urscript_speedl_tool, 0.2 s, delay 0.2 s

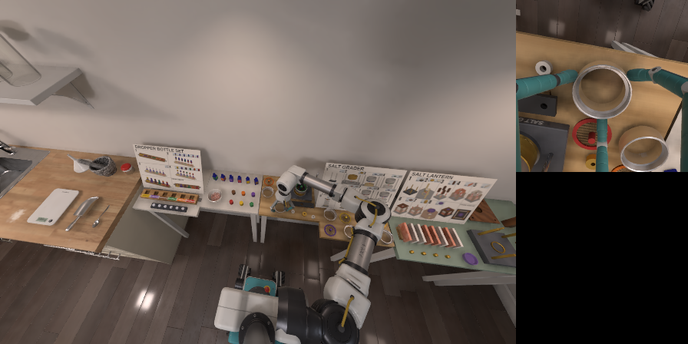R 132 992 422, 0 100 0, -89 0 45, 71, tips 0 -42 199, 37 21 199, -36 21 199. Base. Camera 1877, 0 82 57, 100 0 0

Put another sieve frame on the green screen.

speedl(in_tool([-0.038, -0.048, -0.122, 0.04, -0.01, 0.11]), a=5)
rq_move(174)
set_thumb([0.000, 0.000, 0.000])
set_index([0.000, 0.000, 0.000])
set_middle([0.000, 0.000, 0.000])
set_base([0.000, 0.000, 0.00])
